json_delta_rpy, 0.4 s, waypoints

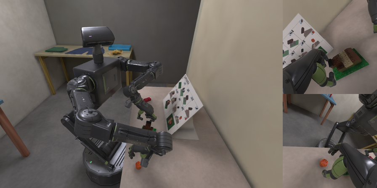R 454 -329 55, -1 -1 -100, -97 24 0, 62, tips 15 8 124, 23 86 125, 6 86 125, -10 40 66, -21 39 60. L 402 -95 92, 0 0 -100, -98 -17 0, 26, tips 16 -19 106, 16 -75 108, 6 -44 74, -10 -40 66, -21 -39 59. Base. Camera 607 -697 680, -32 79 -52, 92 39 2

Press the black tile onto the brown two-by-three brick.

{"right": {"position": {"x": 0.1, "y": 0.2, "z": -0.1}, "thumb": {"thumb_x": 0.1, "thumb_y": -0.3, "thumb_z": 0.0}, "index": {"index_x": 0.0, "index_y": 0.3, "index_z": 0.0}, "middle": {"middle_x": 0.0, "middle_y": -0.2, "middle_z": 0.0}, "ring": {"ring_x": -0.1, "ring_y": 0.3, "ring_z": -0.3}, "little": {"little_x": -0.1, "little_y": 0.0, "little_z": 0.0}}, "left": {"position": {"x": -7.3, "y": -0.7, "z": -6.1}, "rotation": {"roll": 0.0, "pitch": 0.1, "yaw": 0.0}, "thumb": {"thumb_x": 0.1, "thumb_y": 0.1, "thumb_z": 0.0}, "index": {"index_x": -0.2, "index_y": -0.4, "index_z": -0.1}, "middle": {"middle_x": 0.0, "middle_y": 0.0, "middle_z": 0.1}, "ring": {"ring_x": 0.0, "ring_y": 0.0, "ring_z": -0.5}, "little": {"little_x": 0.3, "little_y": 0.0, "little_z": 0.1}}, "base": {"forward": 0.2, "left": 0.0, "turn_left": 0.0}}
